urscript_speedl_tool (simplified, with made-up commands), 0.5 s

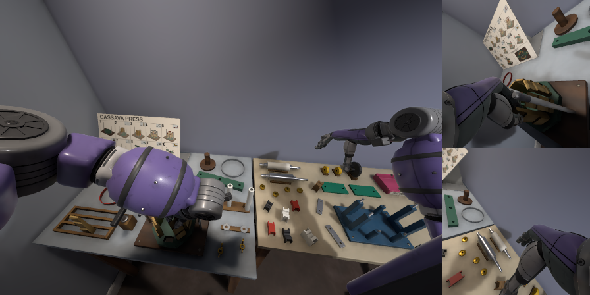R 394 366 380, 0 100 0, -29 0 96, 96, tips 15 -12 123, 21 106 124, 4 106 125, -13 107 122. L -143 470 198, -27 92 -27, 69 -1 -72, 6, tips 15 -36 125, 24 -55 125, 6 -57 125, -10 -40 65. Base. Camera 605, 0 65 76, 100 0 0

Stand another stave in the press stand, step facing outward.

right: speedl(in_tool([0.000, 0.000, 0.000, 0.00, 0.00, 0.00]), a=5)
right: rq_move(0)
right: set_thumb([0.000, 0.000, 0.000])
right: set_index([0.000, 0.000, 0.000])
right: set_middle([0.000, 0.000, 0.000])
right: set_ring([0.000, 0.000, 0.000])
left: speedl(in_tool([0.005, 0.000, 0.014, 0.00, 0.00, 0.00]), a=5)
left: rq_move(248)
left: set_thumb([0.000, 0.000, 0.000])
left: set_index([0.000, 0.000, 0.000])
left: set_middle([0.000, 0.000, 0.000])
left: set_ring([0.000, 0.000, 0.000])
set_base([0.000, 0.000, 0.000])
